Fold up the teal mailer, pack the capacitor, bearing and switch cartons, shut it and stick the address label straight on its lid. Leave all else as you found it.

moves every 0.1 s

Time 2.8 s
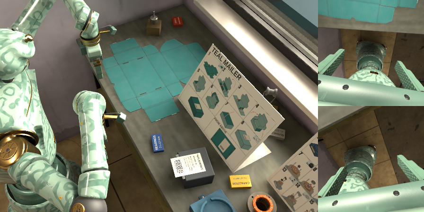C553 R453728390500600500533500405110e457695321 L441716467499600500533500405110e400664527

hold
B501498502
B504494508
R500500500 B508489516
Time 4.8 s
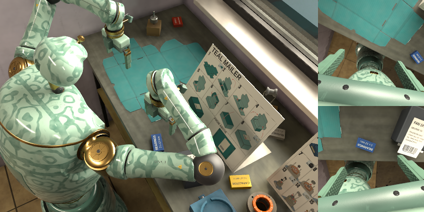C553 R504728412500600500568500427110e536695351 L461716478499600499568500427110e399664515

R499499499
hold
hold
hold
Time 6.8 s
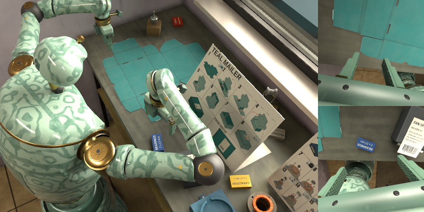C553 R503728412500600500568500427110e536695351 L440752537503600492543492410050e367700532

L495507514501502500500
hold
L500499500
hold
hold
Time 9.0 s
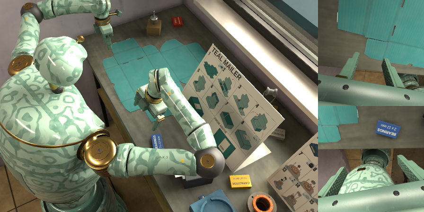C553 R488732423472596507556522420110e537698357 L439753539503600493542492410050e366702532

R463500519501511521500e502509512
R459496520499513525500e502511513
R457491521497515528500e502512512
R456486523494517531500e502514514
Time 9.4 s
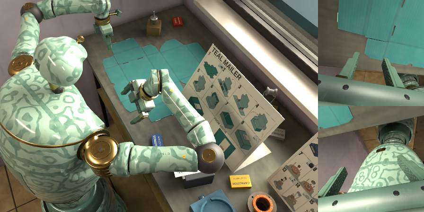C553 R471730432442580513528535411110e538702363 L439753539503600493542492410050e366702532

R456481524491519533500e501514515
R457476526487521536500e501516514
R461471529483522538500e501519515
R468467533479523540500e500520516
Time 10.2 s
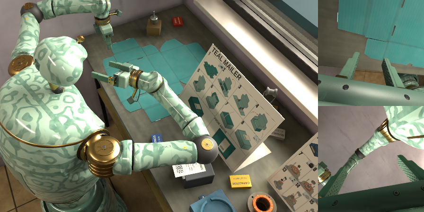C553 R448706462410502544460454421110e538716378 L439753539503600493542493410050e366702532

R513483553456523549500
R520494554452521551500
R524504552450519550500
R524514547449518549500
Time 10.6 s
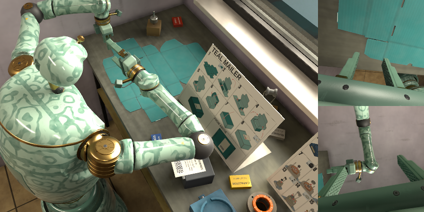C553 R457705484434486574503401484110e536722385 L439753539503600493542493410050e366702532

R523521541449517548500
R520527533451516546500e497491516
R517531527452517544500e497484516
R515534519454518541500e497481515
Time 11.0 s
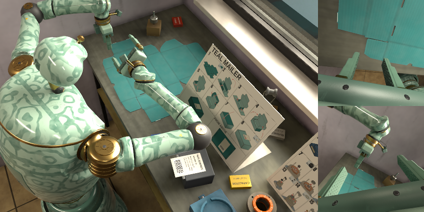C553 R465717498457510590566435538110e534719392 L439753539503600493542492410050e366702532

R512536511456520539500e497480514
R511537504457522536500e496479515
R510537497459524533500e496478513
R508536490461526529500e495478513
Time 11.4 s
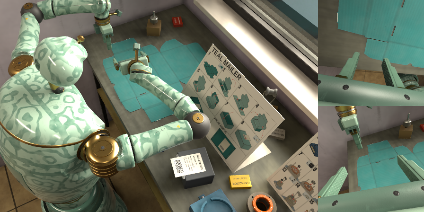C553 R470733499472546584596503529110e533711397 L439753539503600493542492410050e366702532

R507534485463527525500
R505531480465527522500
R504527476467527518500
R504523473469527515500e493481510
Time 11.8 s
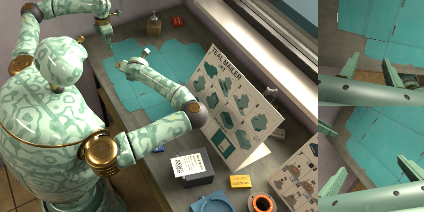C553 R472745490483576563591536480110e530703402 L439753539503600493542492410050e366702532

R503519471472526512500e494482507
R503515471474525509500e494484507
R503511472477523506500e494486507
R502508473479521504500e494486506
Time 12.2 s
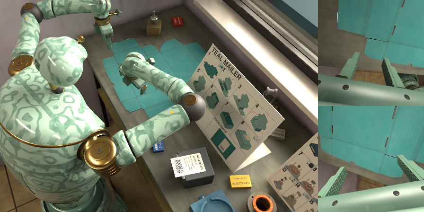C553 R474752478491593537571532437110e528696405 L439753539503600493542492410050e366702532

R501505475481519503500e494488506
R500502477483517502500e495490505
R501501479486515500500e496493504
R501501482489513500500e496493503
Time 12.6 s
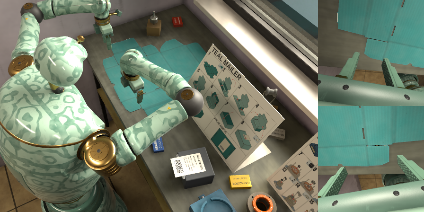C553 R474753469495598517552517416110e526692407 L439753539503600493542492410050e366702532

R501500486491510500500e497494502
R500499489493507499500e496493503
R500499492495505499500e497497503
R500499495497503500500e499499501
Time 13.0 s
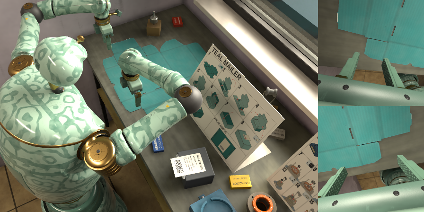C553 R474753465497600508543508410110e525690408 L439753539503600493542492410050e366702532

hold
hold
hold
hold
R501507500 L500510498
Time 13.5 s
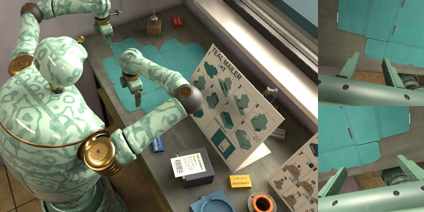C553 R474753465496600507543508410110e525690408 L439753539503600493542492410050e366702532

R502516499500500500478 L501523496
R504527499 L501534496
R504534500500500499460 L502539496500501500500
R503537500500500499465 L501538497
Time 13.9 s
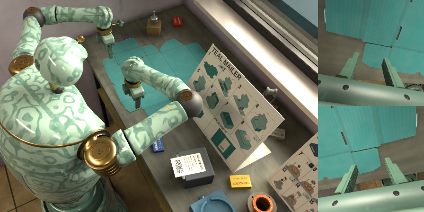C553 R476766465497600507542507410052e526696408 L440768537503600493542492409050e367707533

R500535499500500500491 L500531498
R500525499 L499520500
R500513499 L499511500
R500505499
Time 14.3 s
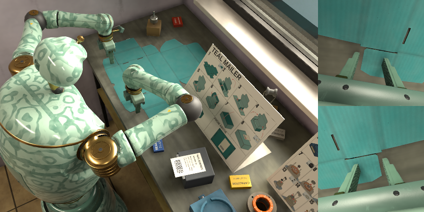C553 R476774465497600507543508410049e526703410 L440775537503600494541493409050e367711533

L500505499
hold
hold
R497503504500499501500 L502502495
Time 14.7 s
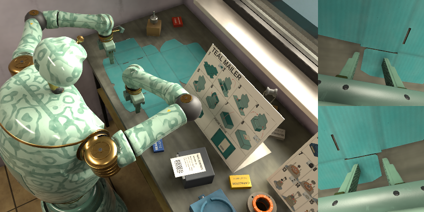C553 R476774465498600507543507410050e526703410 L440775537503600494542494409051e367711533

R496502508 L503501490
R496501507 L503500491
L501500494
R496501499502499501500 L497500493498498499500
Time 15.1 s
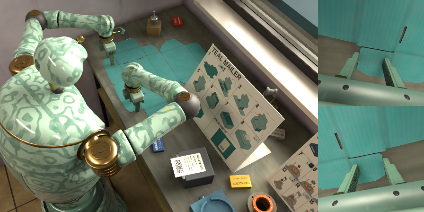C553 R476774466498600505543506410051e525703412 L441775535503600494542494409052e368711533

R495501496502497501500 L492500489498497499500
R491501491501497501500 L486501483499497500500
R489501487501497502500e503506496 L482501479499496500500
R489501486501496502500e503507496 L481501477498496500500
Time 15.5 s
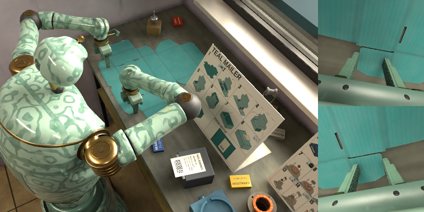C553 R473774463498600506548507413050e525703411 L435775530504600495546494412052e362711532

R489501487501496501500 L482501478497496500500
R490501489500497501500 L484501480497496500500
R491501491500498502500 L487501483498497500500
R494501494 L492501488498498500500
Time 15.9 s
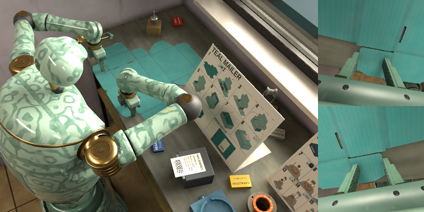C553 R470774459497600506552507415051e526703410 L429775524504600496550494414052e356711530

hold
R497501499500500501500
hold
hold
R498500501 L501499496
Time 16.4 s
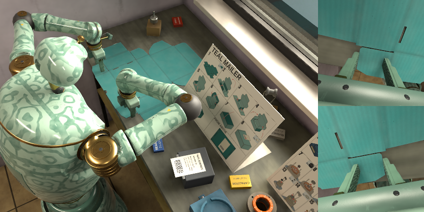C553 R470774459498600506553506415051e526703410 L429775524504600495551494414052e355711530

R498499503 L502498496
hold
L502498496
R499496502 L502495496
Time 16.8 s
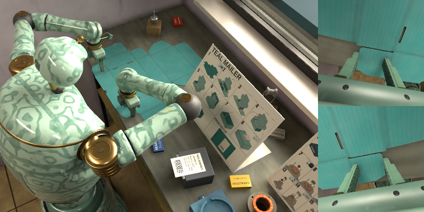C553 R470774459497600505552506415052e526703411 L429774524503600495551494414053e355711530

R498492503 L502492496
R497487504 L502488495
R496484505 L503484493
R494480508 L505480489
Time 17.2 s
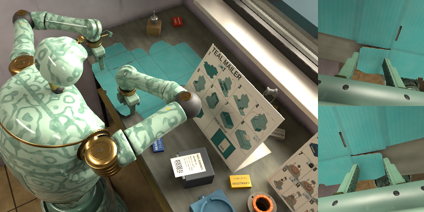C553 R470770460497600505552506415053e525700411 L429770523503600495551494414053e356709530

R492477512 L508478486498500499500
R490478516502500501507 L510479482
R488482520 L511483479
R486486523505499503500 L513487477496500498500
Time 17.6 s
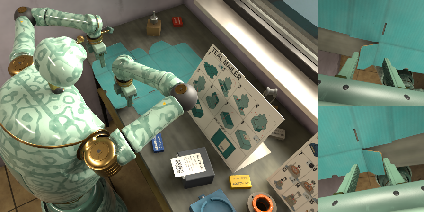C553 R467760465497600505552505415052e521693414 L432761518503600495552494415052e359705531

R485491525507499505490 L514491475493501496493
R484499526509500506500e498515507 L515498474490501494500
R484507526511500507494e500523506 L515506475488500494486
R485517524513500508500e506533501 L514515477486500493500
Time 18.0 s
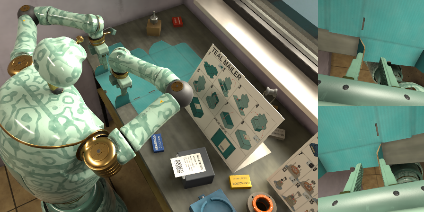C553 R461756475491598516552518416036e519695418 L439757507510598485551482416036e363705532

R487524520514500510491e510540496 L511521481485500491492
R491530514514500510500 L508527486485500491500
R493521511515500510493 L506522489486500491492
R495517504513500508500 L503518492488500492500
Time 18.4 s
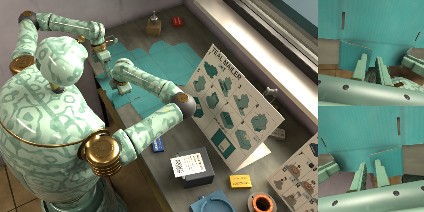C553 R457766482479591535548541422020e523712415 L442767501521591465547459422020e360713531

R498514501509500506500 L501514497491500494500
R499508500505500503500 L500509499495500497500
R500503500
hold
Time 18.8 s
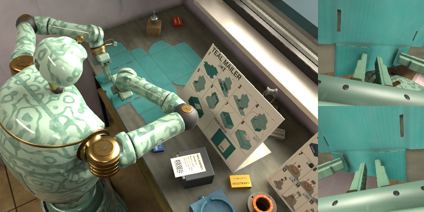C553 R456770482474587543546550426019e525719411 L443770500526587457544450426019e357715531

hold
R500492499496500497500 L499491500504500503500
R501481498491500495504 L498479501508500505504
R502468497487500492500 L498467503513500507500
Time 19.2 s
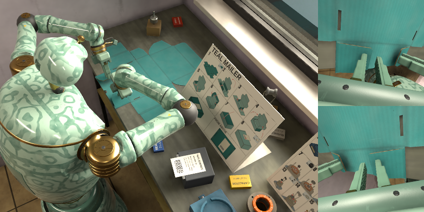C553 R456766482477590537547544424023e524713414 L443766501523590462546456423023e358713531

R506462496485500491505 L500462505515500509505
R518466499485500491500 L512466515514500509500e532471505
R532476503486499492509 L524476526512500508507
R545491504490499494500 L531489536509500506500
